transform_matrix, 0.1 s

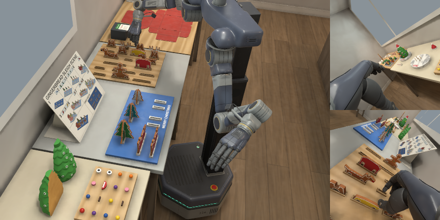R 319 -555 919, 0 1 -100, 44 90 1, 11, tips 15 28 125, 15 65 125, 6 44 74, -10 40 66, -22 39 60. L 232 696 1170, 39 27 -88, -73 -49 -48, 96, tips 15 12 123, 21 -106 124, 4 -106 125, -13 -107 122, -28 -104 102. Base. Camera 662 1451 2128, -21 -72 -66, -97 22 6
right matrix: -0.897 0.442 0.004 0.319 0.442 0.897 0.015 -0.555 0.003 0.015 -1.000 0.919; gripper: 0.011; thumb: 0.015 0.028 0.125; index: 0.015 0.065 0.125; middle: 0.006 0.044 0.074; ring: -0.010 0.040 0.066; little: -0.022 0.039 0.060
left matrix: 0.563 -0.727 0.393 0.232 -0.827 -0.491 0.275 0.696 -0.006 -0.480 -0.877 1.170; gripper: 0.096; thumb: 0.015 0.012 0.123; index: 0.021 -0.106 0.124; middle: 0.004 -0.106 0.125; ring: -0.013 -0.107 0.122; little: -0.028 -0.104 0.102
base: 0.000 0.000 0.000

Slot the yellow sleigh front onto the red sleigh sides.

right matrix: -0.920 0.391 -0.005 0.314 0.391 0.920 0.005 -0.567 0.006 0.002 -1.000 0.895; thumb: 0.015 0.029 0.125; index: 0.015 0.065 0.126; middle: 0.006 0.044 0.073; little: -0.021 0.039 0.059
left matrix: 0.563 -0.727 0.393 0.233 -0.826 -0.491 0.275 0.696 -0.007 -0.479 -0.878 1.170
